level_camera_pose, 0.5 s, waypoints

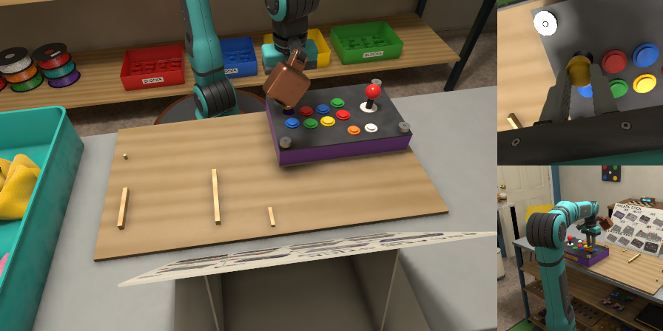R 63 486 641, 0 100 0, 99 0 13, 23. Camera 610, -4 75 66, 100 6 0
R516622410500600500599500513023

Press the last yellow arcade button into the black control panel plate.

R517624410500600500599500512011
